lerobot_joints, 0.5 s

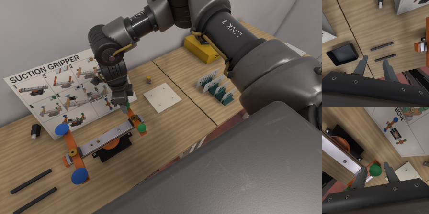R joints 98 11 -114 97 -67 4 112, 507 -93 988, 1 0 -100, 90 -44 0, 48. L joints 117 51 -128 116 -68 8 -58, 461 381 1056, 0 0 -100, -47 -88 0, 43. Torso joints 838. Base. Head -30 56. Camera 112 -35 1522, 48 -28 -83, -50 -86 0
{"right_j1.pos": 97.6, "right_j2.pos": 10.8, "right_j3.pos": -113.8, "right_j4.pos": 97.2, "right_j5.pos": -66.9, "right_j6.pos": 4.4, "right_j7.pos": 111.8, "right_grip.pos": 44, "left_j1.pos": 116.9, "left_j2.pos": 51.3, "left_j3.pos": -128.1, "left_j4.pos": 115.5, "left_j5.pos": -68.3, "left_j6.pos": 7.8, "left_j7.pos": -57.7, "left_grip.pos": 39, "t1.pos": 838.5, "forward.pos": 0.0, "left.pos": 0.0, "turn_left.pos": 0.0, "pan.pos": -30.2, "tilt.pos": 56.0}

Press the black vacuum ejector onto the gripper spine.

{"right_j1.pos": 102.6, "right_j2.pos": 15.5, "right_j3.pos": -112.7, "right_j4.pos": 102.6, "right_j5.pos": -68.3, "right_j6.pos": 7.8, "right_j7.pos": 101.5, "right_grip.pos": 44, "left_j1.pos": 108.5, "left_j2.pos": 43.0, "left_j3.pos": -125.9, "left_j4.pos": 100.5, "left_j5.pos": -65.2, "left_j6.pos": 9.1, "left_j7.pos": -58.1, "left_grip.pos": 52, "t1.pos": 837.9, "forward.pos": 0.0, "left.pos": 0.0, "turn_left.pos": 0.0, "pan.pos": -30.1, "tilt.pos": 55.9}
